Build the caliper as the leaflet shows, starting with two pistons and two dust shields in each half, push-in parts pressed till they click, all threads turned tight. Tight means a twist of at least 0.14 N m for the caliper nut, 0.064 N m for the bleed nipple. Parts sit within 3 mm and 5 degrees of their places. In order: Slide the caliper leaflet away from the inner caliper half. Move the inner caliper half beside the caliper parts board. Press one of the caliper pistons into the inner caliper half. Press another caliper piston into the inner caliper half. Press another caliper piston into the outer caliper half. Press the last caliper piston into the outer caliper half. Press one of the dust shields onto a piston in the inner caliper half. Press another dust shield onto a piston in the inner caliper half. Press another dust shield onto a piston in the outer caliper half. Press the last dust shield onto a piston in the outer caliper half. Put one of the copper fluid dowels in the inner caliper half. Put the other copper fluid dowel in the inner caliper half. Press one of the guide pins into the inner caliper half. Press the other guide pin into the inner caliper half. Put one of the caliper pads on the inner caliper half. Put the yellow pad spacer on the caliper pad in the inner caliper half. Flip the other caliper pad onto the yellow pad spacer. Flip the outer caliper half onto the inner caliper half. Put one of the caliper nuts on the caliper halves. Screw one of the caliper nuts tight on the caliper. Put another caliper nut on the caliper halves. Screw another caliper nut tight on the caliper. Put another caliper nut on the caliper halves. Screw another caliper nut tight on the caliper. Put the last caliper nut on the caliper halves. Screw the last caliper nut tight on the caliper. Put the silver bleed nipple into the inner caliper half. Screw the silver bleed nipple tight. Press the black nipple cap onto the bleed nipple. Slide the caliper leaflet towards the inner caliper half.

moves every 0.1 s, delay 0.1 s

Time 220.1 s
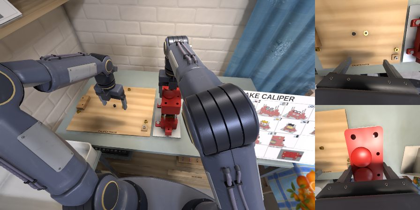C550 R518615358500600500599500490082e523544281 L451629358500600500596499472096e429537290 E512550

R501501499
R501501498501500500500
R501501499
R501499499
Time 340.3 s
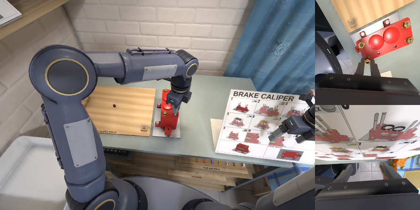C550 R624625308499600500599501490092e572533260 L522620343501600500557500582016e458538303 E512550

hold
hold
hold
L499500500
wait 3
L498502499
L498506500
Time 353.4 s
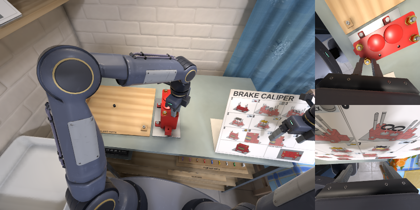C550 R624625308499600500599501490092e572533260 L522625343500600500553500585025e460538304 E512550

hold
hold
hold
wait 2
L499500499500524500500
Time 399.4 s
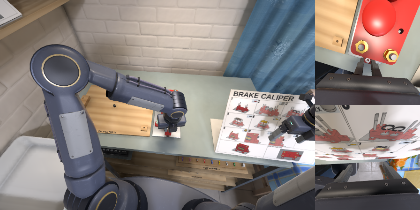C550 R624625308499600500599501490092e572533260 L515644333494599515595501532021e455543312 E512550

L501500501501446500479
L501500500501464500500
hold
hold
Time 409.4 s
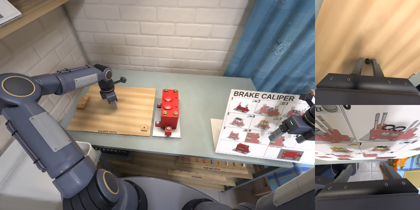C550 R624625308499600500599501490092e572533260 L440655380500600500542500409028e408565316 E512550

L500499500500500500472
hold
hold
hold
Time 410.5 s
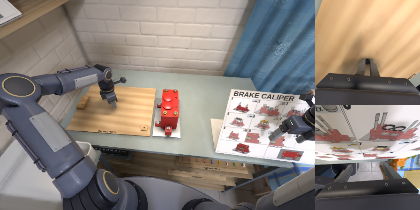C550 R624625308499600500599501490092e572533260 L440655380500600500542500409013e408565316 E512550

L519485488500495500500
L530479482500493501500
L537478477500491500500
L543477474500490500500e514482493
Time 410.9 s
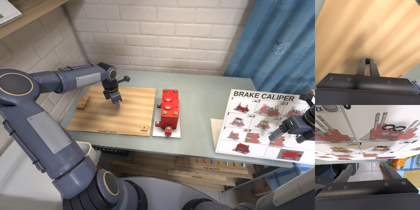C550 R624625308499600500599501490092e572533260 L451648374500600500550501414013e413558313 E512550

L544476473499490500500
L544476473499490500500
L543476474500490499500
L545475473500489499500
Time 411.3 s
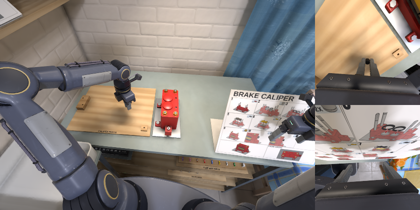C550 R624625308499600500599501490092e572533260 L469639363500600500562500422013e419551309 E512550

L544475473500489500500
L545475473500489500500
L544476474500490500500e516493501
L544476474500490499500e516495503
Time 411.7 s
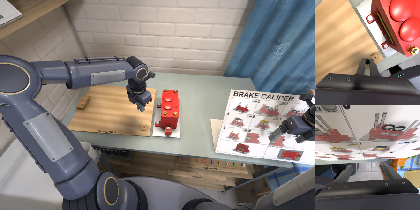C550 R624625308499600500599501490092e572533260 L489628351499600501575501433013e426546308 E512550

L544476473499490499500
L544475473500489500500
L543478474500489500500
L542488475500489500500
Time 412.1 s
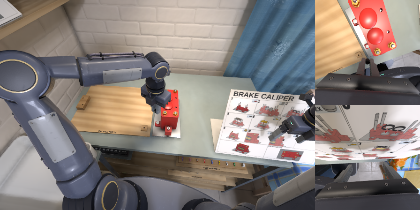C550 R624625308499600500599501490092e572533260 L505619341499600500583501444013e435544309 E512550

L537503477500489499500
L524526485500491499500
L509542494500493499500e511511518
L500542499500496500500e506512518
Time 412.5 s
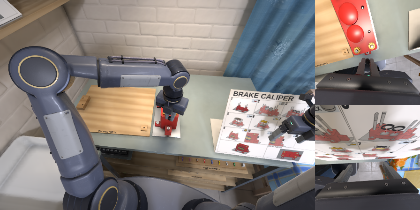C550 R624625308499600500599501490092e572533261 L515628334500600500589500455013e443546314 E512550

L498532499500497500500
L499516499
hold
hold
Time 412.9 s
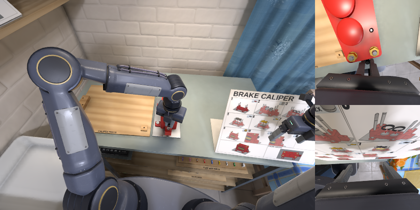C550 R624625308499600500599501490092e572533260 L515636334500600500591500458013e444548318 E512550

hold
hold
hold
L498500500
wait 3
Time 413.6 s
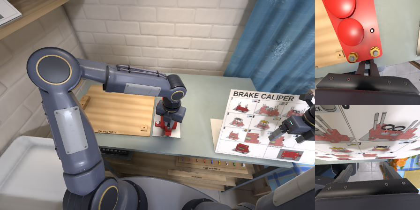C550 R624625308499600500599501490092e572533260 L515636334500600500591500458013e444548318 E512550

L499502499
L499505499
L499507499
L499506499
L499505499
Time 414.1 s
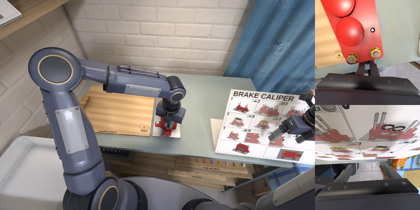C550 R624625308499600500599501490092e572533260 L514639334500600500591500458013e445548318 E512550

L500505499
L500503499
hold
hold
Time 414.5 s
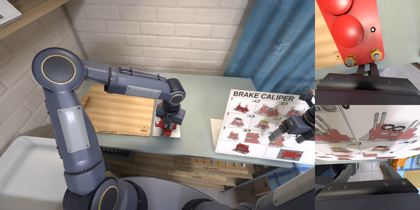C550 R624625308499600500599501490092e572533260 L514640334500600500591500458013e445549319 E512550

L499503499
L499505499500500499510
L499504499500500499508
L499503499500500500500
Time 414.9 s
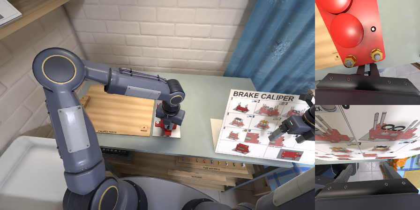C550 R624625308499600500599501490092e572533261 L515641334501600500591500458013e445549319 E512550

hold
hold
hold
L499498500
L500494500
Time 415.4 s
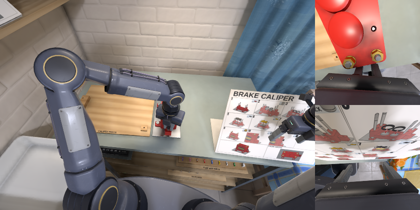C550 R624625308499600500599501490092e572533260 L514642334500600500591500458021e445549319 E512550

L500490500
L500488499
L499489499
L499493499
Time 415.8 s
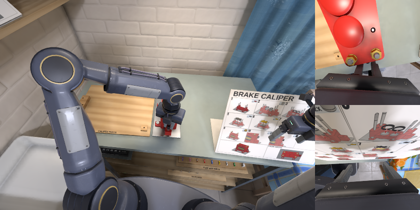C550 R624625308499600500599501490092e572533260 L515638334500600500591500458021e445548318 E512550

L499497499
hold
L499499499500500500479
hold
hold
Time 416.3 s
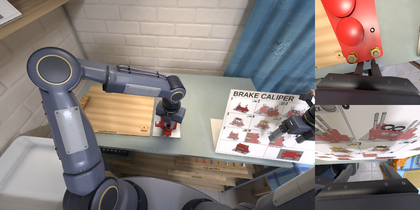C550 R624625308499600500599501490092e572533260 L514637334500600500591500458020e444548317 E512550

hold
hold
hold
L500501499
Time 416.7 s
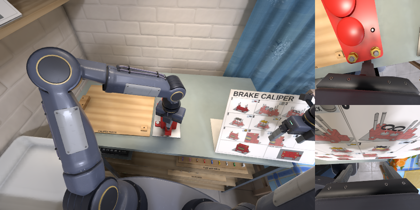C550 R624625308499600500599501490092e572533260 L514637334500600500591500458000e444548317 E512550

L500505499
L499510499
L499512500
L499515500
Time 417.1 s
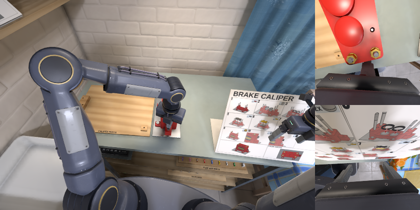C550 R624625308499600500599501490092e572533261 L515639335500600501591500457000e445548319 E512550

L499515499
hold
hold
L498516499
L498517499
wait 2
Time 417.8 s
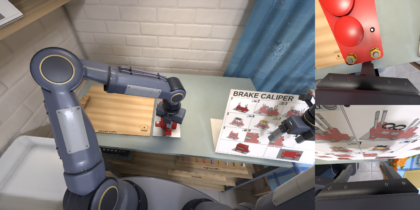C550 R624625308499600500599501490092e572533261 L515639335500600501591500457000e445548319 E512550

R493495498500502500500 L499505499499500500536
R485490496500505500500e494495482 L499491499
R475482493500509499500e494493468 L499472499499498499500e492494491
R468477490500511499500e507495451 L500455499499495497500e488490485
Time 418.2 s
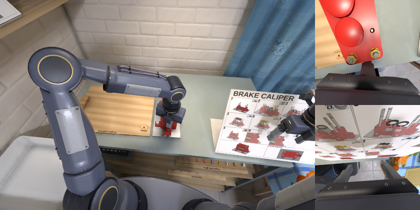C550 R619622306500600500599500483092e570531253 L515634334500600500591500458014e444547316 E512550

R466478488500511500500e534505437 L504459499497489494500
R470483490500510501500e556519439 L510473501495484492500
R474484492500509501500 L515483503492479490500
R480485493500508500500 L519486504491476488500
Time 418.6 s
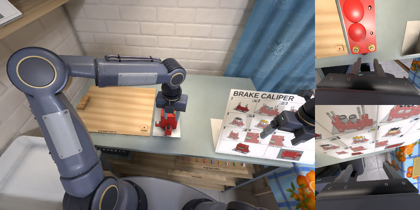C550 R607614303499600500595501469092e587537229 L518621335511599494597488479036e440545313 E512550

R484489495500506499500 L520487505490474487500
R490494496 L522487505489474487500
L522488506489474487500
L523488506488474487500
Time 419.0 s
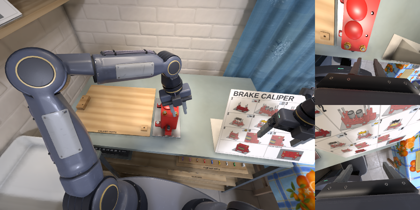C550 R603611302501600500593500464092e592540225 L528616337532594486594470519036e439545313 E512550

L522488506487475488500
L522487505484476489500
L521487505481478490500
L522487505479479490500e499510514
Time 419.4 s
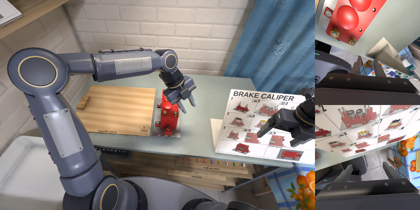C550 R603611302500600500593500464092e591540225 L537611340551584481576466556036e439547315 E512550

L521487506479479490500e498510513
L521486506480479490500
L522486506479479490500
L522486506478480490500
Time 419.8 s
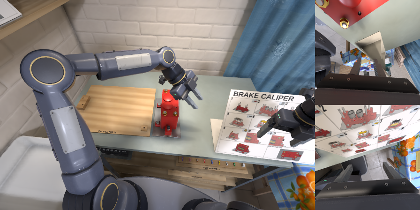C550 R603611302500600500593500464092e591540225 L546606342568569475551480584036e439550319 E512550

L521486506476482491500
L520486505475485491500
L520485505473487491500
L521485506472488492500
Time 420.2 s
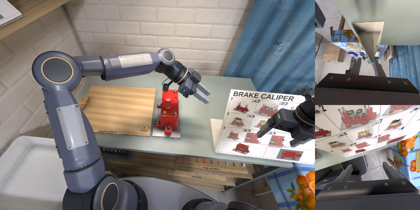C550 R603611302500600500593500464092e591540225 L556599345583548470527513595036e440555324 E512550

L520485506473488492500
L520486506474488492500e502517515
L519487505476489493500
L518493502484493495500
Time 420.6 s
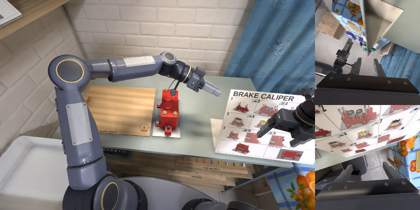C550 R603611302500600500593500464092e591540225 L565594347591529470515545588036e442561330 E512550

L515497499491496497500
L508499498
hold
hold
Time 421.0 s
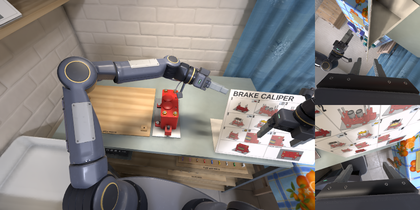C550 R603611302500600500593500464092e591540225 L568594347592526470514549586036e445563332 E512550

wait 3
R498500500 L499499498
hold
R498499499
hold
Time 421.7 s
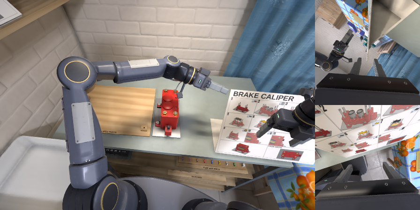C550 R602611302500600500593500464092e591539225 L568594347592526470514549586036e444563332 E512550

hold
L507502497
L515504495
L521506493
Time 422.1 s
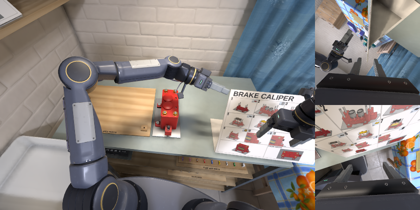C550 R602611302500600500593500464092e591540225 L571595346592526470514549586036e447563333 E512550

L523506493
L522506492
L517504494
L509502496
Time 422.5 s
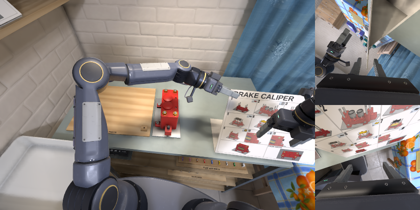C550 R602611302500600500593500464092e591540225 L580598343592526470514549586036e454565334 E512550

hold
hold
L499499499500500499464
hold
hold
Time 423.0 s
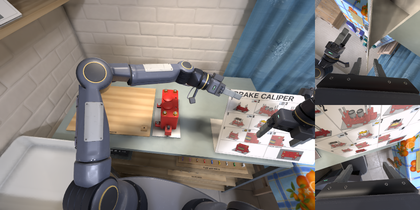C550 R602611302500600500593500464092e591540225 L581598343592526470514549586036e455566335 E512550

hold
hold
hold
hold
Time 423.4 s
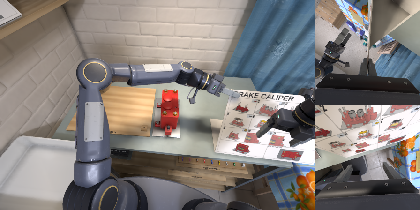C550 R602611302500600500593500464092e591540225 L581598343592525470514549586003e455566335 E512550

hold
L494494499501500500500
L487490500
R499499499 L476491502
L468496504
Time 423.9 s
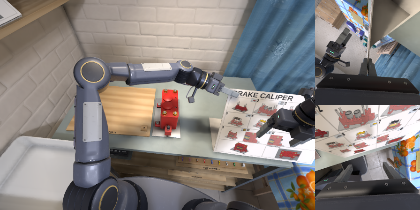C550 R602611302500600500593500464092e591540225 L578596343592527471513548586003e451563333 E512550

L462498505e467502496
L461498505e467501494
L462498504e469500493
L462499504500499499500e470499491
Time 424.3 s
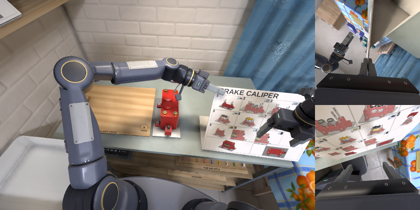C550 R602611302500600500593500464092e591539225 L563596346592527471513548586003e438561330 E512550

L462499504
L465500504
L474504503
L485508501
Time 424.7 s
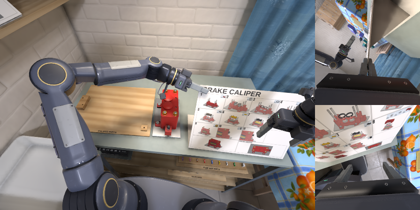C550 R602611302500600500593500464092e591540225 L547596348592527472512548587003e428561326 E512550

L493506500
L497503499
hold
hold
L500502499502501500527
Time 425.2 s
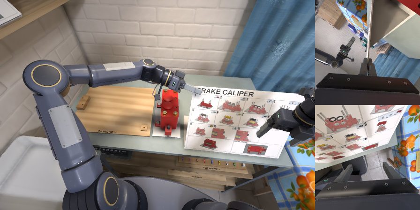C550 R602611302500600500593500464092e591540225 L546598349592526472512550586003e427561326 E512550

hold
hold
hold
hold
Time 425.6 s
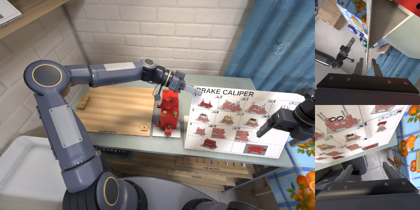C550 R602611302500600500593500464092e591540225 L546598349592527472513548587030e427562326 E512550

hold
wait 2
L489494502
L477488505
L464480509
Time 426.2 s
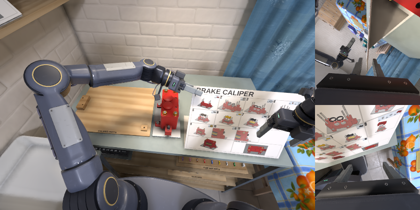C550 R602611302500600500593500464092e591540225 L543597350592527472513548587030e425560324 E512550

L459477511
L463479510
L472485507
L486492503
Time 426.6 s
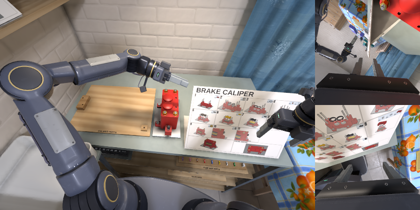C550 R602611302500600500593500464092e591539225 L527588355592527472513548587030e419556317 E512550

L495497500
hold
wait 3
L500500499
L501500499
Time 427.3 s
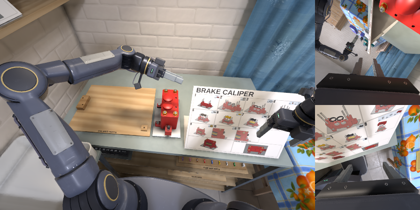C550 R602611302500600500593500464092e591539225 L526588355592527471513548587030e419556316 E512550

hold
hold
hold
hold
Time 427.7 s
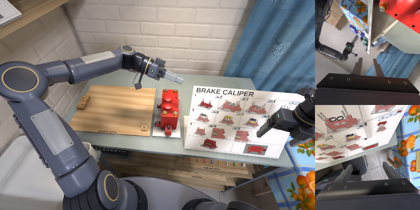C550 R602611302500600500593500464092e591539225 L526588355592527471513548587030e419556316 E512550

hold
hold
hold
hold
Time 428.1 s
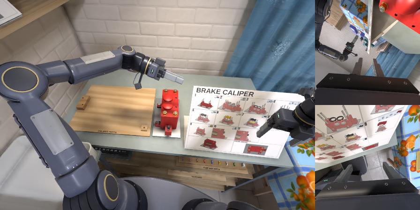C550 R602611302500600500593500464092e591539225 L526588355592527471513548587030e419556316 E512550

hold
hold
hold
hold
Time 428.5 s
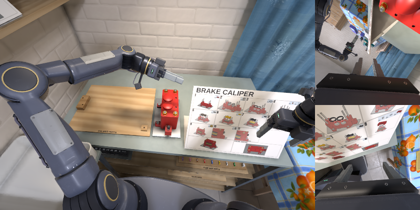C550 R602611302500600500593500464092e591539225 L526588355592527471513548587030e419556316 E512550

done
